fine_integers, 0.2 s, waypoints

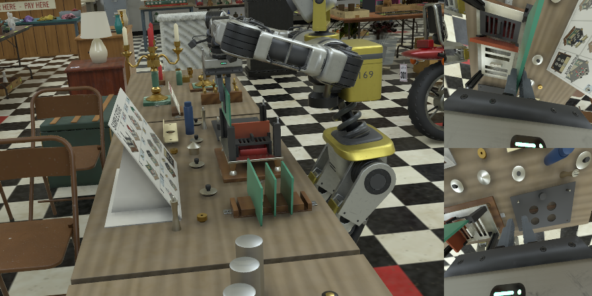R 332 -253 222, 0 0 -100, 0 -100 0, 17. L 341 -3 223, 0 1 -100, 100 0 0, 8. Base. Camera 506 1596 596, -9 -94 -32, -99 11 -6
33232,-25317,22225,-31392,-5,-67,1748,34069,-322,22320,-22210,-22148,-67,785,0,0,0

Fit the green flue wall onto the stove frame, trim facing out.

33200,-25321,22218,-31392,-5,-76,1748,33970,-339,22019,-22217,-22146,-62,0,1,1,0
